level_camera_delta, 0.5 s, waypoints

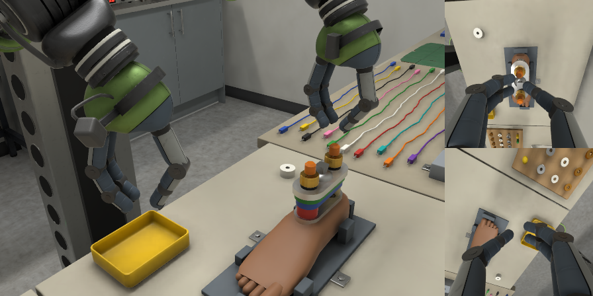R -101 265 394, 0 100 0, -99 0 17, 17, tips 0 -17 145, 12 16 147, -12 16 147. L 163 257 570, -3 100 4, 66 5 -75, 12, tips 0 15 145, 12 -14 147, -12 -14 147. Base. Camera 464, -2 47 88, 100 4 0

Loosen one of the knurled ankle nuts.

R500500499500500500501t500500501i500500500m500500500 L502551500501500501501t500500500i500499500m500499500 B500500500
